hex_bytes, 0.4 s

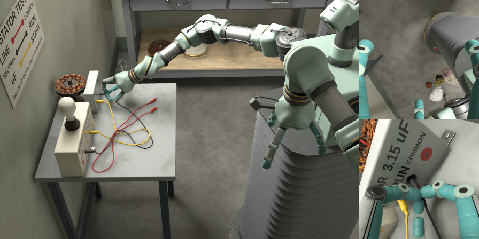R -336 1113 1341, -82 57 1, 57 82 0, 2, tips 0 -5 130, 9 5 133, -10 5 133. L 245 734 681, 0 100 0, -29 0 96, 142, tips 0 82 147, 71 -41 147, -71 -41 147. Base. Camera 1160, -1 69 73, 100 2 0

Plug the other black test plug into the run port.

7F47AE89282A7F1817FFF8008008008008008008008008007F37FB7FC8008008000008008008008008008008008008007FC8017FD
